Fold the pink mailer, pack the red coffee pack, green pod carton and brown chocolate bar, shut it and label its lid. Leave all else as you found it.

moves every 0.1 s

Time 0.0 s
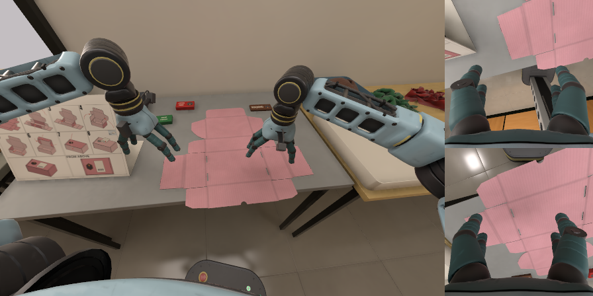C549 R539596327500600500402500519112t519434631i519566631m481566631r481434631e598552279 L452583319500600500598500481112t519566631i519434631m481434631r481566631e387539280

R501499499 L501499499
R500498499 L501498499
R500493499e499494500 L500493499e501493501
R500486499e500486500 L500486499e500486501
R501478498e500478500 L500478498e500477501
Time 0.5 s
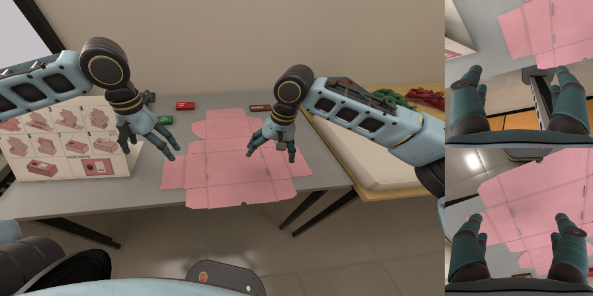C549 R539596327500600500402500519112t519434631i519566631m481566631r481434631e598551279 L452582319500600500598500481112t519566631i519434631m481434631r481566631e387539280

R501471498e500472500 L501471498e501471501
R501465498e499470500 L501465498e501469501
R501465499e499469501 L501465499e502469501
R500470499e499472501 L500469499e501473501
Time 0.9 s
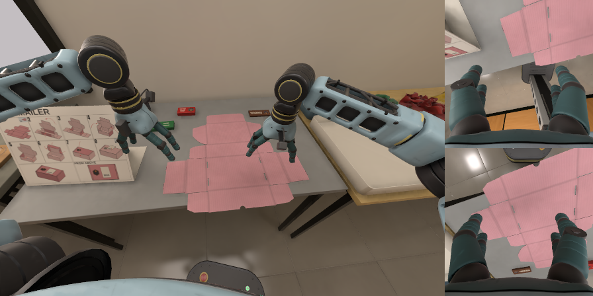C549 R539595327500600500402500519112t519434631i519566631m481566631r481434631e598551279 L452581319500600500598500481112t519566631i519434631m481434631r481566631e388539280

R500473499e499474501 L500473499e501474501
R500474499e499475501 L500473499e501474501
R501474499e500475500 L501475499e501474501
R501476499e500476500 L501476498e501476501
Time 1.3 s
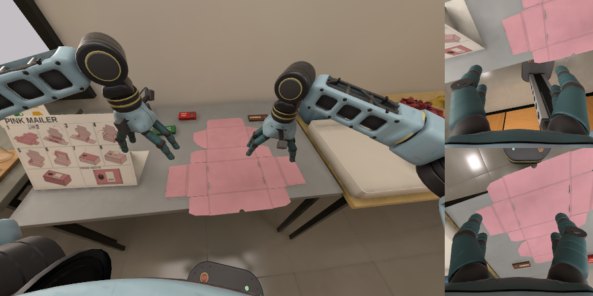C549 R539594327500600500402500519112t519434631i519566631m481566631r481434631e598551279 L452581319500600500598500481112t519566631i519434631m481434631r481566631e388539280

R501478499e500478500 L501478498e501477501
R501478499e499479500 L501477499e500477501
R500476498e499477500 L500476499e501476501
R500476498e500477500 L500476499e501477501
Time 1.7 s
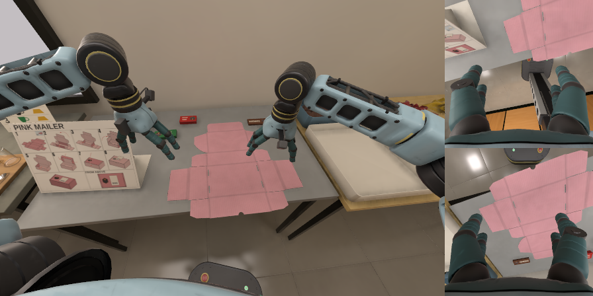C549 R539595327500600500402500519112t519434631i519566631m481566631r481434631e598550279 L452581319500600500598500481112t519566631i519434631m481434631r481566631e388538280

R500478498e500478500 L500478498e501478501
R501478499e500479500 L501478498e501478502
R501481499e500479500 L501481499e500477501
R501486499e500483500 L501486499e500482501
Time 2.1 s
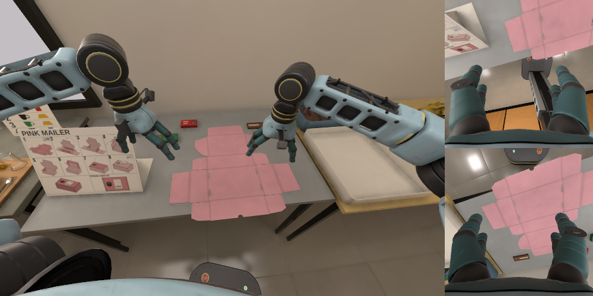C549 R539595327500600500402500519112t519434631i519566631m481566631r481434631e598551279 L452581319500600500598500481112t519566631i519434631m481434631r481566631e388539280

hold
hold
hold
hold
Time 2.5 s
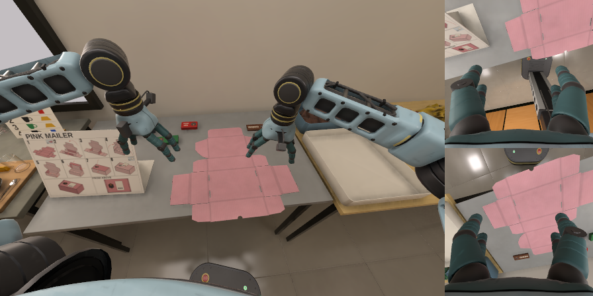C549 R539596327500600500402500519112t519434631i519566631m481566631r481434631e598551279 L452583319500600500598500481112t519566631i519434631m481434631r481566631e387539280

B502498504
B507489516
B515478533
B523468549
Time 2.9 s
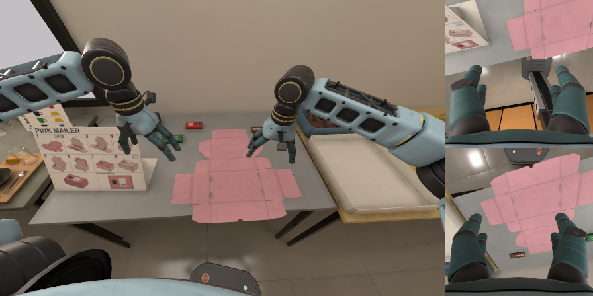C549 R540596328501600500402501519112t519434631i519566631m481566631r481434631e600551277 L453583320500600500598500481112t519566631i519434631m481434631r481566631e389539283

B528461559
B530459562
B528462558
B523469548
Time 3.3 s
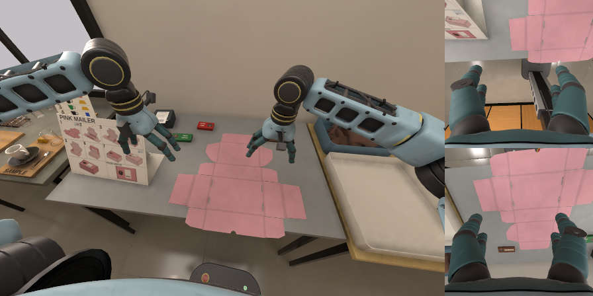C549 R539597327500600500402500519112t519434631i519566631m481566631r481434631e596551279 L452582319499600500598500481112t519566631i519434631m481434631r481566631e386539280

B515479533
B507491515
hold
hold
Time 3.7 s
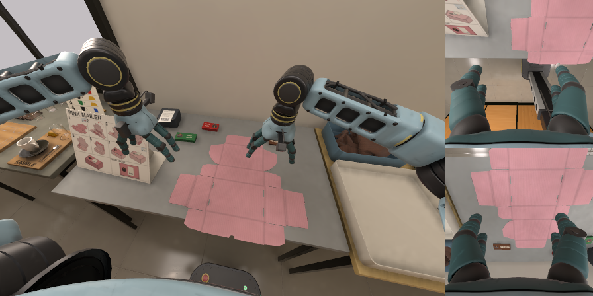C549 R539596327500600500402500519112t519434631i519566631m481566631r481434631e598551279 L452582319500600500598500481112t519566631i519434631m481434631r481566631e387540279

hold
hold
hold
hold
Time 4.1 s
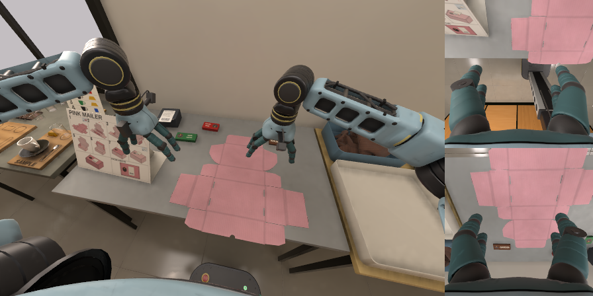C549 R539596327500600500402500519112t519434631i519566631m481566631r481434631e598551279 L452583319500600500598500481112t519566631i519434631m481434631r481566631e387539280

hold
hold
hold
hold
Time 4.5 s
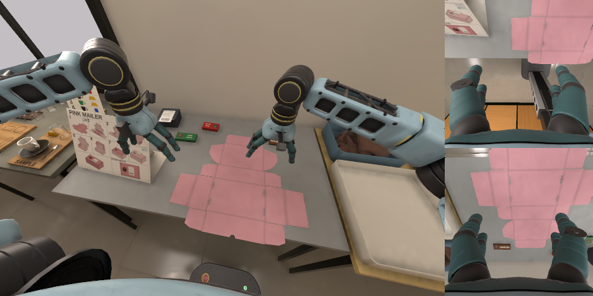C549 R539596327500600500402500519112t519434631i519566631m481566631r481434631e598551279 L452583319500600500598500481112t519566631i519434631m481434631r481566631e388539280

hold
hold
L501500499500501500500
L502501502500505500500
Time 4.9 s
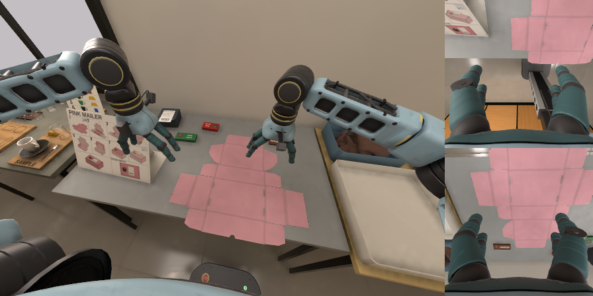C549 R539596327500600500402500519112t519434631i519566631m481566631r481434631e598551279 L452583319500600500598500480112t519566631i519434631m481434631r481566631e387539280

L505504507500512501500
L508508512501520501500
L512513517501528502500
L516517522500536502500
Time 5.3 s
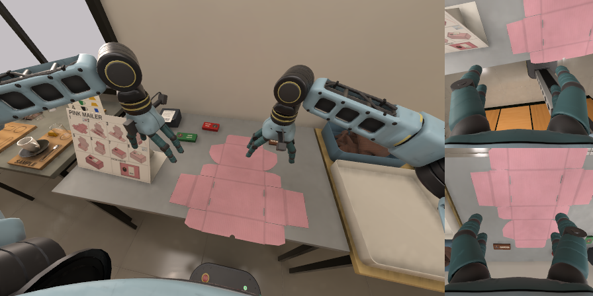C549 R539596327500600500402500519112t519434631i519566631m481566631r481434631e598551279 L455586324498600500590501457112t519566631i519434631m481434631r481566631e390539284

L520522525500543503500
L524527527500550503500
L528533528500556502500e530510532
L533539528499561502500e531516532
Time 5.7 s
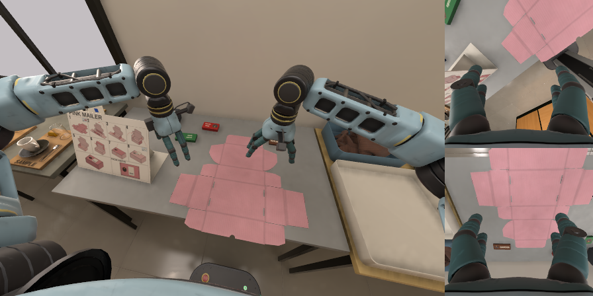C549 R539596327500600500402500519112t519434631i519566631m481566631r481434631e598551279 L461594332495600500559503419112t519566631i519434631m481434631r481566631e398539293

L537544526499565501500e536522533
L541549523498569501500e538526531
L544553519498571501500
L546556513498571500500
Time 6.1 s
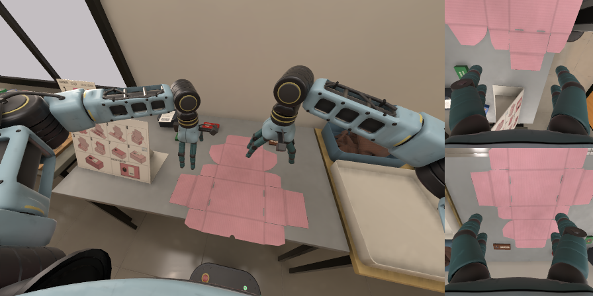C549 R539597327500600500402500519112t519434631i519566631m481566631r481434631e598551279 L476612341494600501476499403112t519566631i519434631m481434631r481566631e410547303

Re499501501 L547557507498570500500e542534520
L547557501498569499500e542538516
L547555496498566498500e539537511
L544552492498561498500e538538507
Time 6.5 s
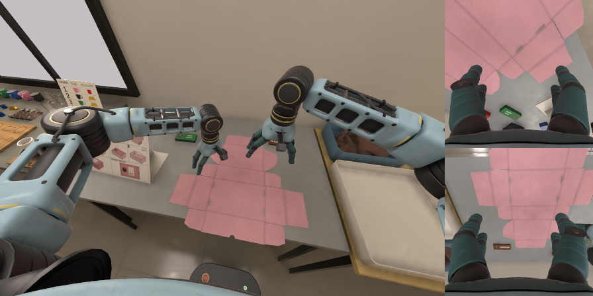C549 R539596327500600500402500519112t519434631i519566631m481566631r481434631e598552279 L491631342496600501414497449112t519566631i519434631m481434631r481566631e424559309

L541547489498555497500e534535503
L536541486498548497500e529531500
L531534486499541497500e526525499
L524527487500533498500e521520498
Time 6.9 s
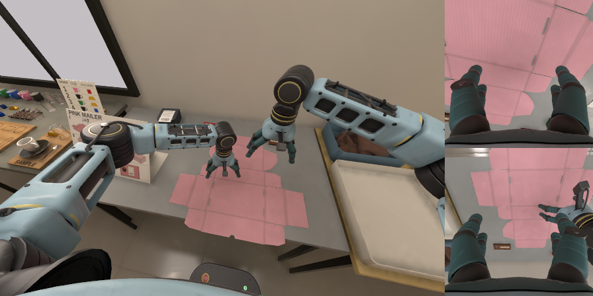C549 R539596327500600500402500519112t519434631i519566631m481566631r481434631e598552279 L503645338499600500400499501112t519566631i519434631m481434631r481566631e435569310

L518520490500524498500e516515498
L511512492500515499500
L506506496500507499500
hold
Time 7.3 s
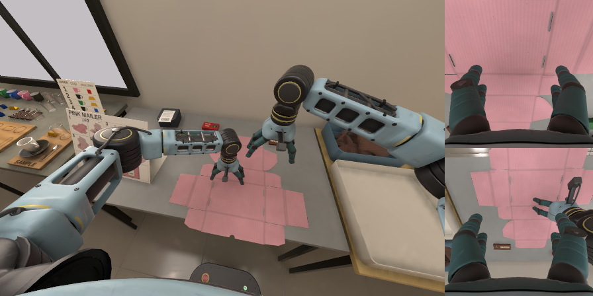C549 R539596327500600500402500519112t519434631i519566631m481566631r481434631e598552279 L507649337500600500402500518112t519566631i519434631m481434631r481566631e438573310

L500500499
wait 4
L499499498
L499498498
hold
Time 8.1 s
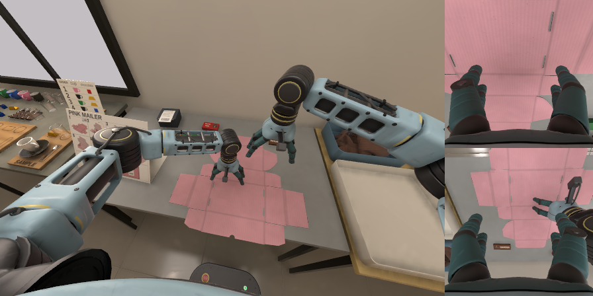C549 R539596327500600500402500519112t519434631i519566631m481566631r481434631e598552279 L507649336500600500402500518112t519566631i519434631m481434631r481566631e438573309

hold
hold
R501513488502500500500
R503527477504500499500 L499501499
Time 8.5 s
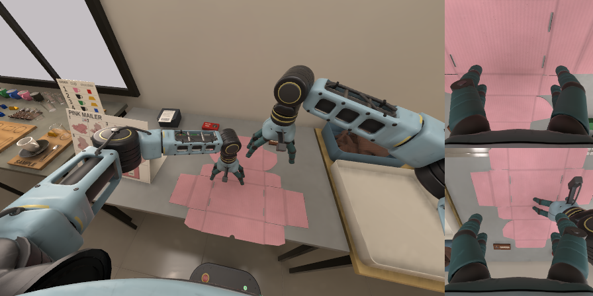C549 R539596327500600500402500519112t519434631i519566631m481566631r481434631e598552278 L507649336500600500402500518112t519566631i519434631m481434631r481566631e438573309

R505541466506500499500 L500514498
R506547460508500499500e526517478 L500526498
R506550457508500499500 L500525498
R505551456508500499500
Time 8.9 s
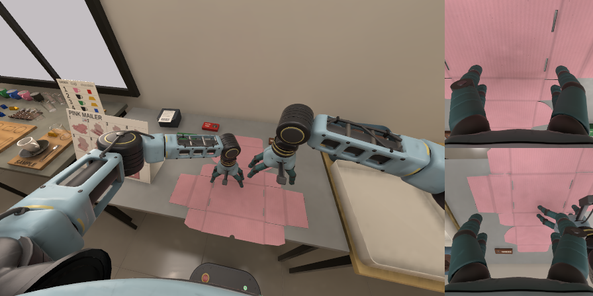C549 R541612315502600509402500519112t519434631i519566631m481566631r481434631e606558272 L507655336500600500402500518112t519566631i519434631m481434631r481566631e440576309

R502552456507500499500
R499552456508499499500
R494551455508499498500
R490549455509500498500
